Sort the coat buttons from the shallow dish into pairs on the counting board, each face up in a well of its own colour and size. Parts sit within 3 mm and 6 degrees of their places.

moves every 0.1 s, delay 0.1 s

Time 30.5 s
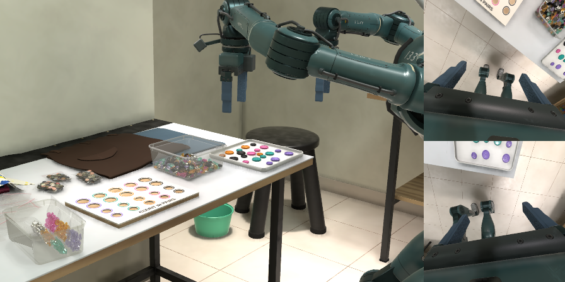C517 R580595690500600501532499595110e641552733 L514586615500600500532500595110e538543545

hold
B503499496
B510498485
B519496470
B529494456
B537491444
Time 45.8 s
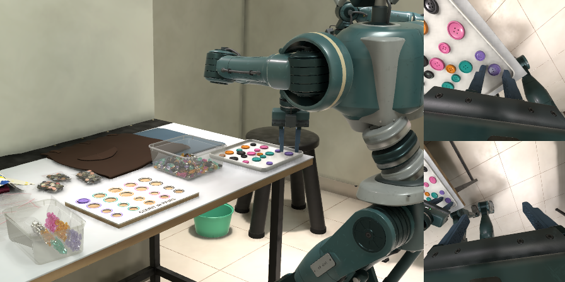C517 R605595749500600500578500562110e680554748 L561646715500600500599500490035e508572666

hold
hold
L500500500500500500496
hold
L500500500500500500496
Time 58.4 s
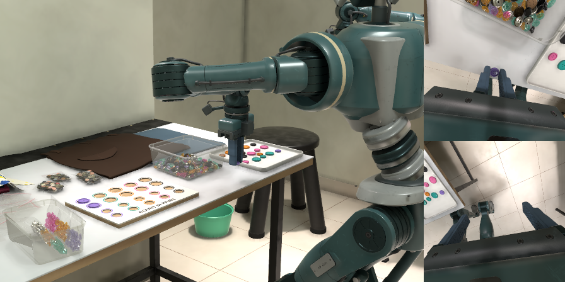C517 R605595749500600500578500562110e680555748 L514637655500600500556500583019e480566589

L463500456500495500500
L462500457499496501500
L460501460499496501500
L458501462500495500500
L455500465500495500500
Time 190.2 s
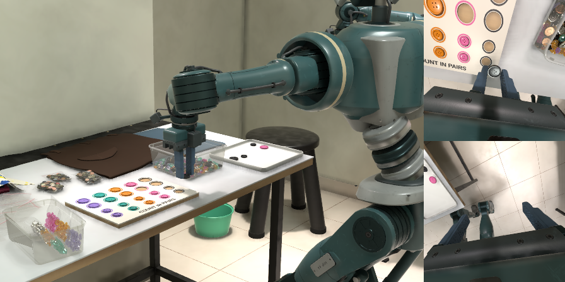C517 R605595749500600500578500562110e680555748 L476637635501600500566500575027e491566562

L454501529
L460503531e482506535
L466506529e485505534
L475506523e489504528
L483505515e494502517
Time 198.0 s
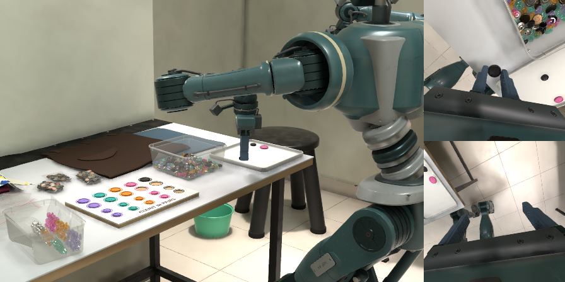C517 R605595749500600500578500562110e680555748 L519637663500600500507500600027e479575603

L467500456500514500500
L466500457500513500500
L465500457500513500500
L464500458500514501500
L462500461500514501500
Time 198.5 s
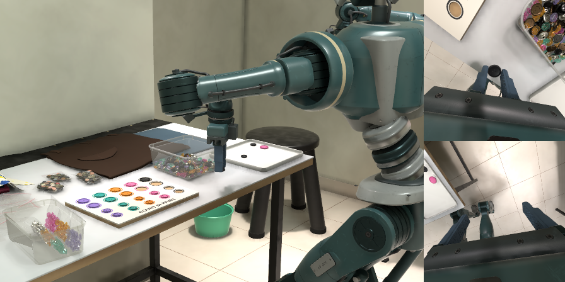C517 R605595749500600500578500562110e680555748 L503636642500600500529500596027e487568570

L457500469500514500500
L452500480499514500500
L448501495499514501500
L449502509500514501500
L454504520500515500500
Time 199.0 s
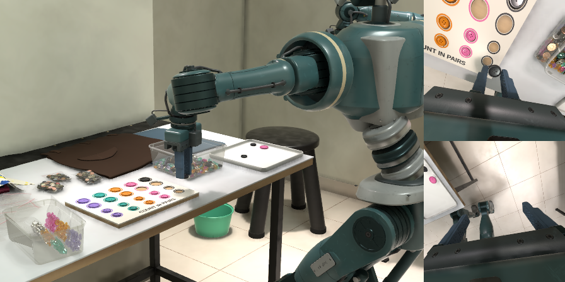C517 R605595749500600500578500562110e680555748 L475637635500600500554500584027e491566563

L461506524500514501500
L472506521500511501500e487504523
L483504514500508501500e491500518
L492501508
L497501503500502500500
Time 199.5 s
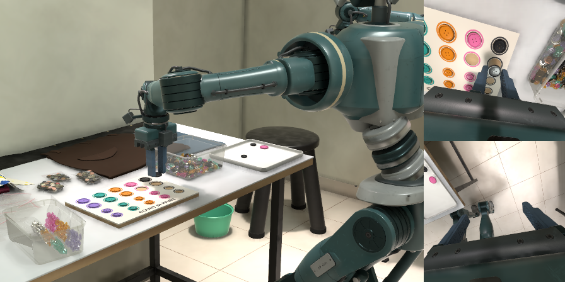C517 R605595749500600500578500562110e680555748 L465639643500600499566501575027e485568573

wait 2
L501500500
hold
L500504499
L500512499
L500516500
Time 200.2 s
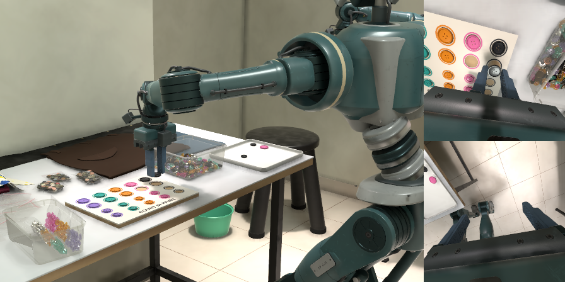C517 R605595749500600500578500562110e680555748 L464641643500600499566500575027e485568574

L500514500
L500509500501500500510
L500504500500500500508
hold
hold
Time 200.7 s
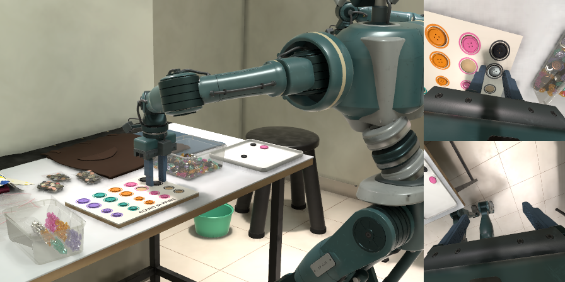C517 R605595749500600500578500562110e680555748 L464646643500600499566500575035e485569574

hold
hold
L500492500
L503484498
L512478490
L524479482501500500492
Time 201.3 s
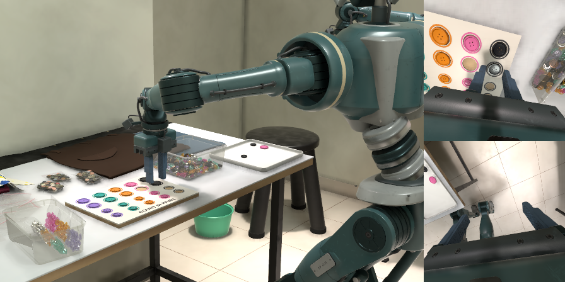C517 R605595749500600500578500562110e680555748 L465641642500600500566500575035e486568571

L537487476
L546495476
L552499486
L553500500
L550501517499500499500
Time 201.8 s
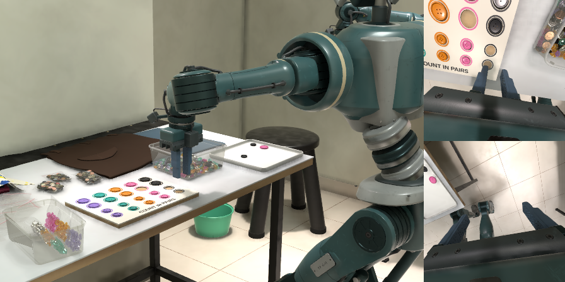C517 R605595748500600500578500562110e680555748 L488636633499600501566500575027e492565560

L546501530
L541500538e475512550
L538500542e476512558
L535500544e480510564
L535501545
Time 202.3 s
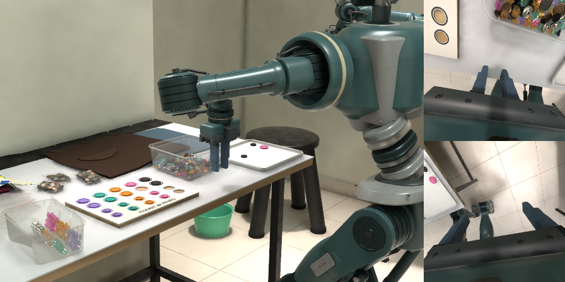C517 R605595749500600500578500562110e680555748 L510637651500600500566500575027e481571586

L534500546
L532500546
L526500549500500500500
L520500552
L511502555
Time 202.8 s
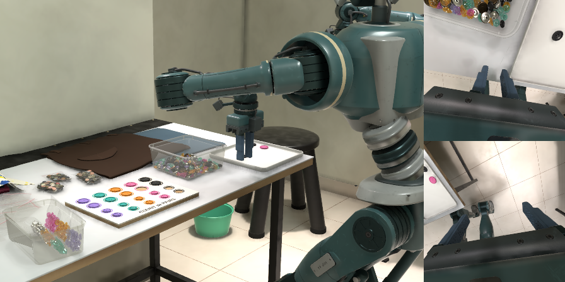C517 R605595749500600500578500562110e680555748 L526637676500600499566501575027e481577621

L502505556e514501547
L496507552
L494508546
L495507535
L496505524
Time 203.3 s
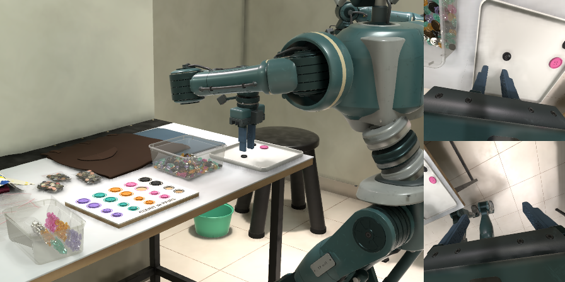C517 R605595749500600500578500562110e680555748 L527640704500600499566501575027e488578641

L497502512
hold
hold
hold
L500509500
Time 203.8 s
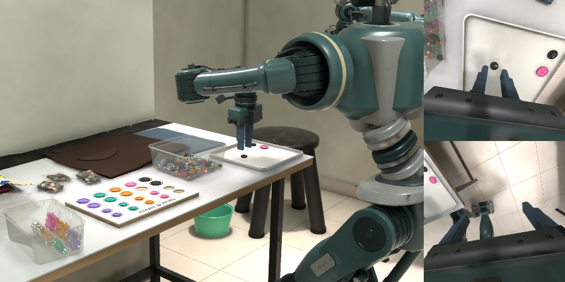C517 R605595749500600500578500562110e680555748 L526641707500600500566500575027e489579642

L500516500
L500516500
L500511500
L500506500
hold
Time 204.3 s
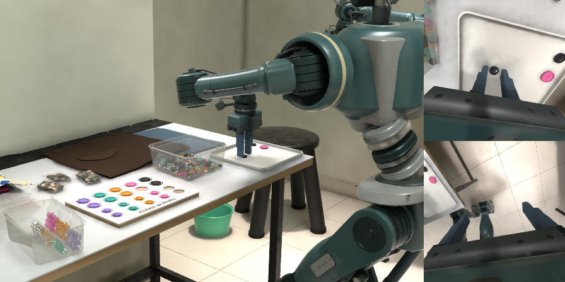C517 R605595749500600500578500562110e680555748 L526647707500600500566500575027e490582642

hold
L500500500500500500496
hold
L500500500500500500496
L500500500500500500496
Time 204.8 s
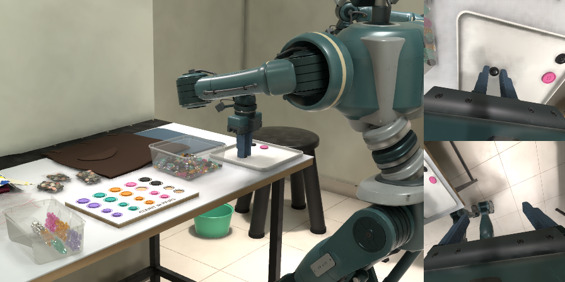C517 R605595749500600500578500562110e680555748 L526647707500600500566500575022e490582642

hold
L500500500500500500496
hold
L500500500500500500496
hold
L500500500500500500505
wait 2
L500492499
L500483496
L502477485
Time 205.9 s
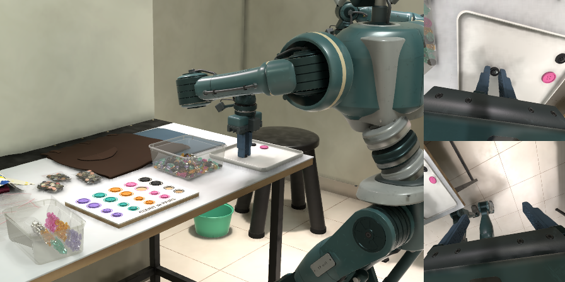C517 R605595749500600500578500562110e680555748 L526645707500600500566500575019e489580642

L504477471e487487480
L505484457e484489470
L504493448
L500498444
L494500443
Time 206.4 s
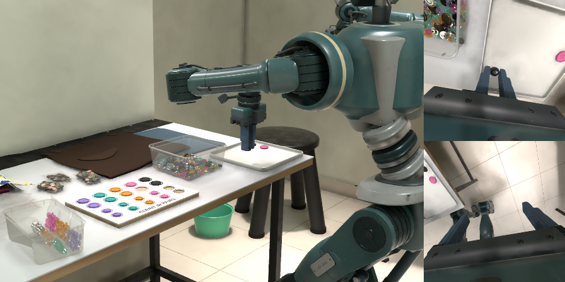C517 R605595749500600500578500562110e680555748 L528637687500600500566500575019e482576625

L485501445
L476501449
L470500452
L467500454
L465500454
